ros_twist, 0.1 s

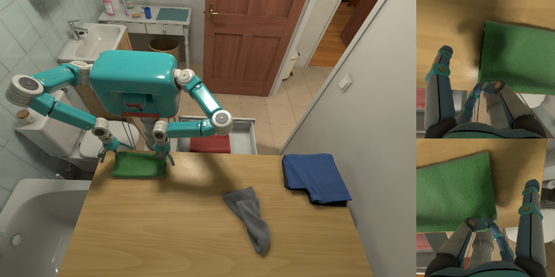R 346 -91 904, 10 8 -99, -80 -59 -13, 1, tips 0 2 120, 84 0 118, 0 16 121, -76 0 122. L 347 157 905, 10 -7 -99, 81 -58 12, 0, tips 0 -7 117, 75 0 122, 0 -14 122, -76 0 122. Base. Camera 884 380 1881, -57 2 -82, -3 100 4

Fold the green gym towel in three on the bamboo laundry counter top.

right_twist: {linear: {x: -0.039, y: 0.002, z: -0.045}, angular: {x: 0.04, y: -0.08, z: 0.22}}
right_gripper: {position: 0.000}
right_thumb: {thumb_x: 0.000, thumb_y: 0.000, thumb_z: 0.000}
right_index: {index_x: 0.000, index_y: 0.000, index_z: 0.000}
right_middle: {middle_x: 0.000, middle_y: 0.000, middle_z: 0.000}
right_ring: {ring_x: 0.000, ring_y: 0.000, ring_z: 0.000}
left_twist: {linear: {x: -0.039, y: 0.001, z: -0.046}, angular: {x: -0.04, y: -0.07, z: -0.23}}
left_gripper: {position: 0.000}
left_thumb: {thumb_x: 0.000, thumb_y: 0.000, thumb_z: 0.000}
left_index: {index_x: 0.000, index_y: 0.000, index_z: 0.000}
left_middle: {middle_x: 0.000, middle_y: 0.000, middle_z: 0.000}
left_ring: {ring_x: 0.000, ring_y: 0.000, ring_z: 0.000}
cmd_vel: {linear: {x: 0.000, y: 0.000}, angular: {z: 0.00}}
